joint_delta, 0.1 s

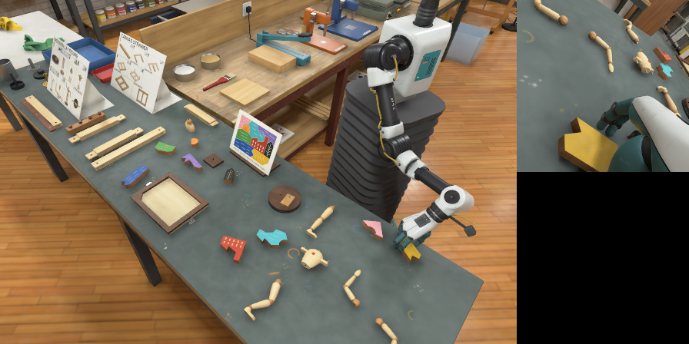R joints 27 -1 69 -39 -101 94, 485 -333 908, 0 -2 -100, -16 -99 2, 54, tips 15 12 125, 24 81 125, 6 81 125, -10 40 65, -21 39 59. Torso joints 453. Base. Camera 810 -1072 1887, -63 32 -71, 45 89 0

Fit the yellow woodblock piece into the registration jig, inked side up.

R498501494502508505492t500504500i500495500m500495500l499500500 B500500500
